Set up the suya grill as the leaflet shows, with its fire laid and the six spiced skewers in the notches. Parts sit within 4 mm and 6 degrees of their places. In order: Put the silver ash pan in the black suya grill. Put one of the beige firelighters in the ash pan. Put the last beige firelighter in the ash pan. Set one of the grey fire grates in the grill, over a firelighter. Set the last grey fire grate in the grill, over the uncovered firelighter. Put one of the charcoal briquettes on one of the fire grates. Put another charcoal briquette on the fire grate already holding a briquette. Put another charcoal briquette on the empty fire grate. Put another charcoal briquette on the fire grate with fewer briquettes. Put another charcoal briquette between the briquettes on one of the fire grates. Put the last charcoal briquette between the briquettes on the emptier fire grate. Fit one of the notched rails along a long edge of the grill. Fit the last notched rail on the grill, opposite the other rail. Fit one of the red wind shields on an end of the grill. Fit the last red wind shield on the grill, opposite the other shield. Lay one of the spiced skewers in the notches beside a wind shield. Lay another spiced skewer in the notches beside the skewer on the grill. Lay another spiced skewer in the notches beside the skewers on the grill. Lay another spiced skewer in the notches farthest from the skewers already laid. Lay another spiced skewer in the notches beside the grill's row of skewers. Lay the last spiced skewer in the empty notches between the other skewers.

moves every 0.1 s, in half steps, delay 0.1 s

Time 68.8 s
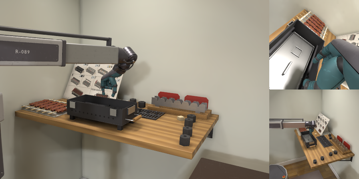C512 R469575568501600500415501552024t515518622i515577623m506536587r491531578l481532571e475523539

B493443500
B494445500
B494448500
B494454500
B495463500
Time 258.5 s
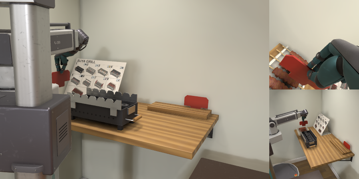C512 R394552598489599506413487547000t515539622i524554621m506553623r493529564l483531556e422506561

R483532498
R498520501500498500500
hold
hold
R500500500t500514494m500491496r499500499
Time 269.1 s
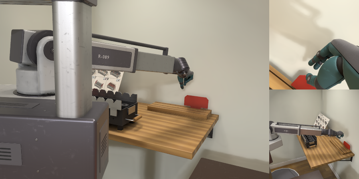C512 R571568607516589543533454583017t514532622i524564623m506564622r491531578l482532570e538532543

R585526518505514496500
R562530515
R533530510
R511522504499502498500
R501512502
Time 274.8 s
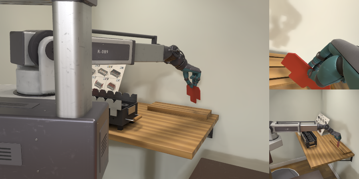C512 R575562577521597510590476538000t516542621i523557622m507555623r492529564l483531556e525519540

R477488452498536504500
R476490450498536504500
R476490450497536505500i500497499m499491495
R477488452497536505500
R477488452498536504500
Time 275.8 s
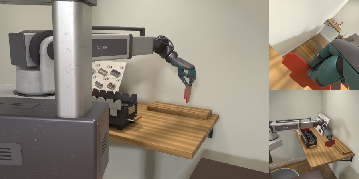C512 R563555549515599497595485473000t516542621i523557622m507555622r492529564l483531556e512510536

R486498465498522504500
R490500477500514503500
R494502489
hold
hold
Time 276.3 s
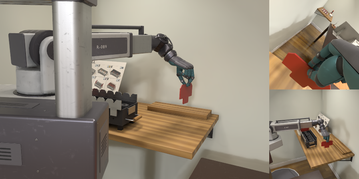C512 R560554542513599495590486459000t516542621i523558622m507555622r492529564l483531556e510509534

hold
B500503500
B500512500
B500525500
B500537500
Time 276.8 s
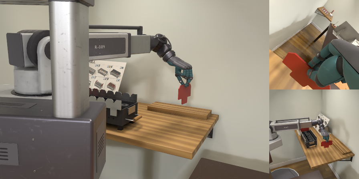C512 R557554542512599494590487459000t516542621i523558622m507555622r492529564l483531556e508509534

B500546500
B500554500
B500560500
B500561500
B500560500
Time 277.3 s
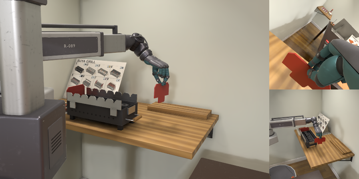C512 R528554544512599494590487459000t516541621i523558622m507555622r492529564l483531556e482509536

B500555500
B500548500
B500540500
B500528500
Rt500512495 B500514500
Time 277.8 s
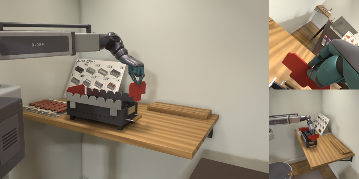C512 R501554546513599494590486459000t516541621i523558622m507554622r492529564l483531556e454509538

hold
hold
hold
hold
R497500492500502500500
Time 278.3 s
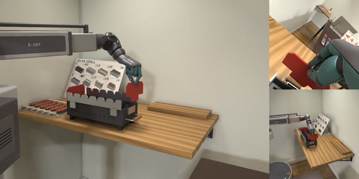C512 R500554546512599494590486459000t516541622i523557622m507554622r492529564l483531556e450509538

R493502485500504500500
R490508477500506500500
R490514475500506500500
R494516482
R497516492
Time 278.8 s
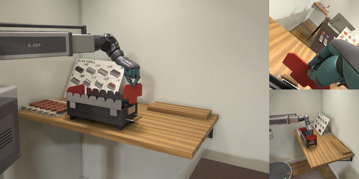C512 R498556541512599494588487455000t516541622i523557622m507554622r492529564l483531556e449510535

R500510500
hold
hold
hold
R498496501503492500500
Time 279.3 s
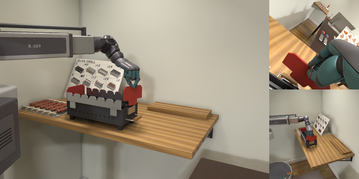C512 R498557541512599494588487455000t516541622i523557622m507554622r492529564l483531556e449512534

R497490502507484502500
R497488502507480502500
R497490502507480502500
R498494501
R498498501503496500500
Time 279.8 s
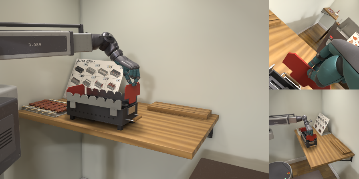C512 R497555541511599501594490468000t516541622i523557622m507554622r492529564l483531556e447509529

hold
hold
R501502502
R501506502
R500510500503498500500
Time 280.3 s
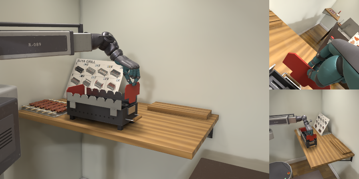C512 R497555541511599502595491469000t516541622i523557622m507554622r492529564l483531556e447509528

R500512500
R500512500
R501512502
R500510500
R498508501
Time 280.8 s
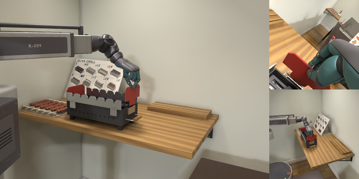C512 R497558541510599503595491470000t516541622i523557622m507554622r492529564l483531556e447511527

R498508501
R497508502
R495508504
R495506504
R492504503
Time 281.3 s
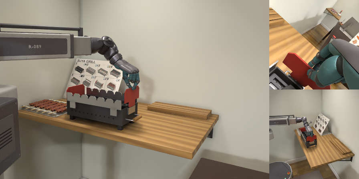C512 R496560542510599503595491470000t516541622i523557622m507554622r492529564l483531556e447513527

R492502503
R494502505
R495504504
R497508502t500511496m498491495
R498510501
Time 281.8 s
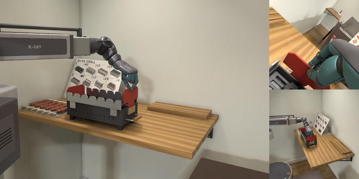C512 R495560543510599503595491470000t516541622i523557622m507554622r492529564l483531556e445513528

R500512500
R502512499
R503512500
R503512500
R504512499
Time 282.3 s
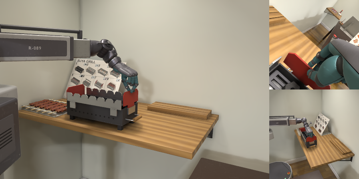C512 R495564542510599503595491470000t516541622i523557622m506554622r492529564l483531556e446516528

R502512499t500512495m500493496
R500512500
R500512500
R501512502
R501510502
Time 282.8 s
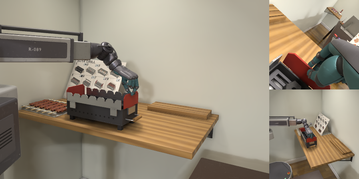C512 R496567542510599503595491470000t516541622i523557622m506554622r492529564l483531556e446518527

R500508500
R500502500
hold
hold
R498502501
hold
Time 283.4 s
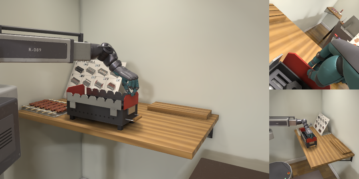C512 R496567542510599503595491470000t516541622i523557622m507554622r492529564l483531556e446519527

hold
Rt500510496m499493497
Rt500505499i500499500m500497499r500500499
Rt500499500i500501500m501500500r500500499l500500499
Rm500501500r499500500l499500500
Ri500501500r499500500l500500501
Rt500499499i500501500m499501499r500500501l501500501
Rt500498500i500502501m500502500r501500500l501500500
Rt500493500i500505501m500506500r500500502l500500502
Rr499501505l500499505
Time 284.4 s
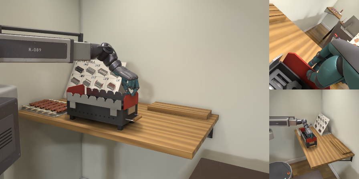C512 R496567542510599503595491470005t516538622i523560622m506557622r492529565l483531556e446519527

Rt499495500i500502500r499501506l500501509
Rm500502501l500500506
Rr500501503l500500506
Rr500501503l500500505
Rr500501503
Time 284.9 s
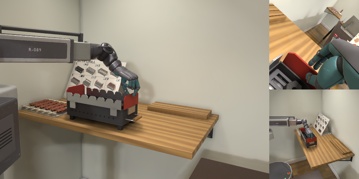C512 R496567542510599503595491470016t515532622i523563623m507563623r492530573l482530565e446519527

Rr500501503
Rr500500502l500501502
R500494500r500500502l500501502
R500480500
R498470501l500501502
R498470501
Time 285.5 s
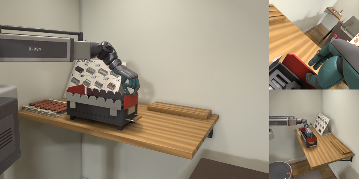C512 R496565542510599503595491470016t515532622i523563623m507563623r492531577l482531569e446517527

R500482503
hold
R500502500
R500502500
hold
Rt500498501i500503501m500499499
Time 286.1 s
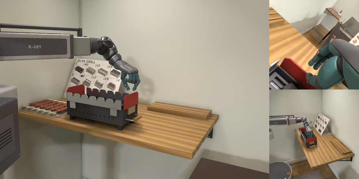C512 R496560542510599503595491470016t515532622i523563623m507563623r492531578l482532570e446513527

Rt500487502i499515501m499492495
Rt499473502i496528499m498483486
Rt500466500i493533496m499477471
Rt500471498i493525495m502483471
Rm501491480
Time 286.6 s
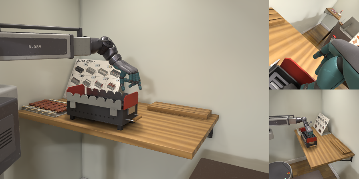C512 R496560542510599503595491470051t515502624i518595621m506541601r492531578l482532570e446513527

hold
Rm500499497
Ri500499500
R494496505t500504500i500496501
R485486510t500507500i500493502
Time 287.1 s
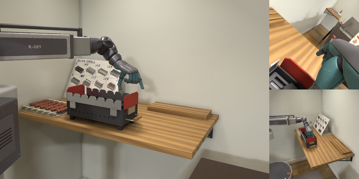C512 R496560542510599503595491470063t515491622i515602619m506536587r492531578l482532570e446513527

R463480521t501510500i500492503
R440478534500502500500t500510500
R420482544497504500500t500511500i500494502
R410488550497504500500t500511500i500493501
R407494553498504501500t500509500i500491501
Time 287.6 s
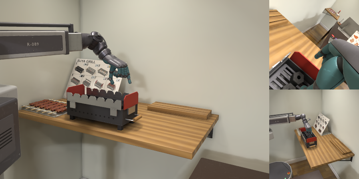C512 R480554550511599502594490468043t515506622i516592622m506536587r492531578l482532570e435509533

R405498554498506501500t500507500i499490501
R403498555498506501500t500505500i499491501
R403498555497506500500t500504500i500490500
R405498557497506500500t500504500i500490500
R406500555497506502500t500505500
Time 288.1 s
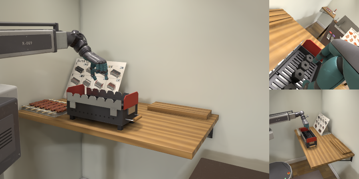C512 R454553565513599500592488463025t515516622i515576623m506536587r492531578l482532570e414508547

R405500554497506502500t500507500i500495500
R405498554498506501500t500503500i500498500
R405504554498506501500t500500499i500493499m500500499r500500499l501500500
R408512554498506501500t500500499i500499500r499500500
R411526552498506501500t500504500i500501500
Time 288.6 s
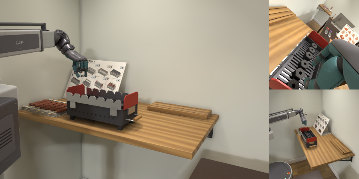C512 R428552579513599497590487458016t515521622i515567623m506536587r492531578l482532570e393507563

R413544551497506502500t500506499i500497499r500500499
R425566543497506502500t500500501i500501500m500500501r501500500
R440582537498506501500t500501500
R454594529498506501500t500504499i500499500m500500499r500500499
R466602521498506501500t500501500i500502500m500500499r499500500
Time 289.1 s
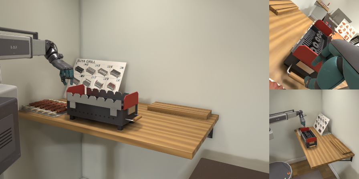C512 R408568591513599494587486453013t515524622i515569623m506536587r492531578l482532570e376519578

R478600514m500500501
R488594507500502503500m500500501
R495574504
R498548501
R500526500500500500500
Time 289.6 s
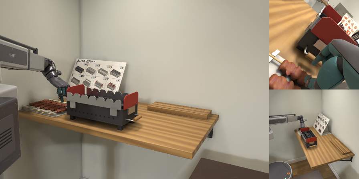C512 R403592593512599493586486451013t515525622i515570623m506536587r491532578l482532570e372540583

hold
hold
hold
hold
R508510497
R512518493
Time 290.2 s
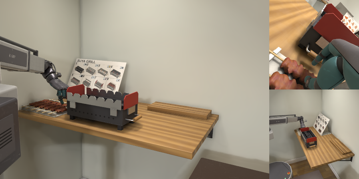C512 R404594593512599493586486451013t515525622i515570623m506536587r491532578l482532570e372543583

R509524493
R506526495
R503524500501500502500
R497520502
R495516504
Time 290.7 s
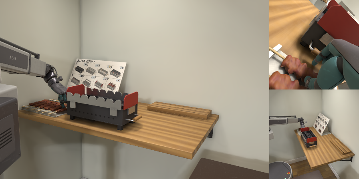C512 R405600592511599493586487451013t515525622i515570623m506536587r491532578l482532570e373547582

R495514504
hold
hold
hold
hold
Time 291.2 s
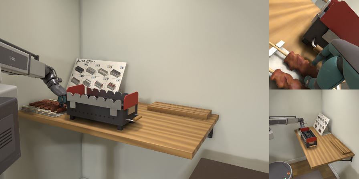C512 R404602593511599493586487451013t515525622i515570623m506536587r491532578l482532570e373549582

hold
Rt500502500i500501500
Rt500506500i500498500
hold
Rt500505500
Rt500499500i500497500
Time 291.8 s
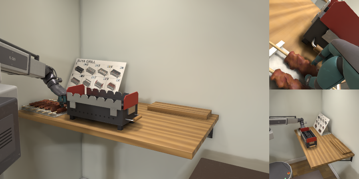C512 R404601593511599493586487451009t515528622i515568623m506536587r491532578l482532570e373549582

hold
Ri500497500
Ri500496500
Ri500495499
Ri501495499
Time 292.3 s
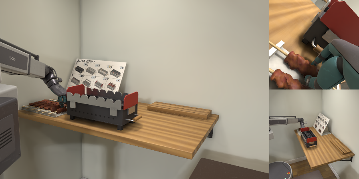C512 R404601593511599493586487451008t515527622i516564622m506536587r491532578l482532570e373549582

hold
Rt500503499i499505501
Rt502521493i502488497m500499497r500499497l501500499
Rt505537482i506469487m500498496r500499496l501499497
Rt507544473i509458476m500498496l502499496
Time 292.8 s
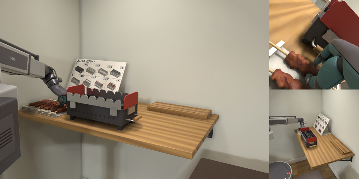C512 R404602593511599493586487451002t515531621i516561622m506536586r491531577l482532569e373549582

Ri509459476m500498496r500499496l502499496
Rt507544472i509458474m500498496r500499496l502500496
Ri509459475m500499496r500499496l501499496
Rt507545471m501499496r500499496l501499496
R500502500m501499496r500499496l501500497
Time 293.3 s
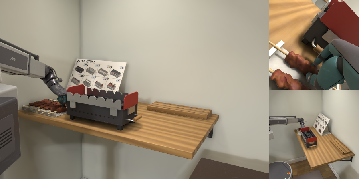C512 R404601593511599493586487451000t515533621i516558621m506533579r491530572l484530562e373549583

R500492500m500499496r500499496
R500480500m500499496r500499496l500501498
R502458499501500504500m500499496r500500496
R504438499505500509500m500500496r500500496l500501498
R508426497511498517500
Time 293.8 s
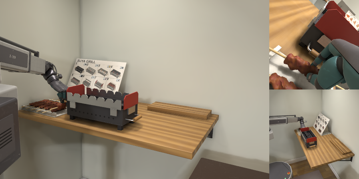C512 R404594592509599494586489451000t513533621i517558621m507532573r492529567l483531558e373544582

R511420494515498526500m500501498r500500496
R514418492516498530500
R517418489517498532500t513544470m500500499
R523422487517498532500
R529424485516498530500
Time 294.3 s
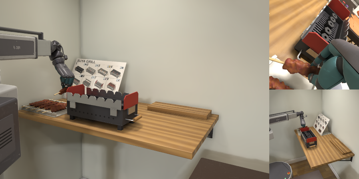C512 R407571591483598509586519453000t510534621i517558621m507532570r492529565l483531556e385519573

R538434478516498530500
R549444469516498530500
R563462464516498530500
R572484459516498530500
R572504456516498530500
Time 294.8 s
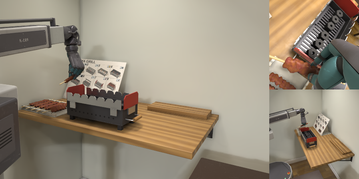C512 R419556583456587523577550460000t511534621i517558621m507532570r492529565l483531556e407501558

R569518459515498529500t514544470i509459476
R557538466511498524500
R542552475508500517500
R523548487505500509500
R508534497t510542471i510457474
